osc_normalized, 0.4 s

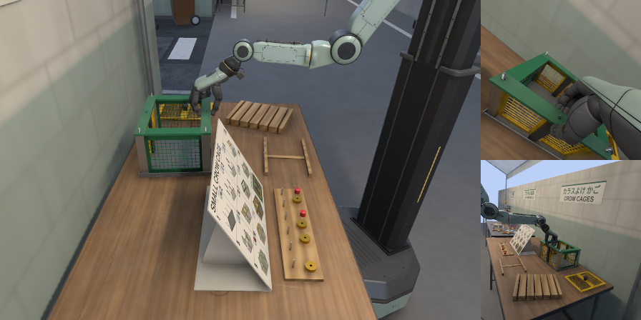R 681 -284 179, 6 -1 -100, 94 -33 7, 30, tips 20 30 148, 31 80 150, 8 80 150, -13 52 67. Base. Camera 1057 838 737, -35 -76 -55, -91 41 3

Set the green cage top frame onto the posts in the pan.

[0.001, 0.000, 0.005, 0.000, 0.000, 0.000, 0.41, -0.004, -0.067, 0.008, 0.004, 0.052, 0.011, 0.001, 0.048, 0.012, 0.000, 0.000, 0.000, 0.000, 0.000, 0.000]
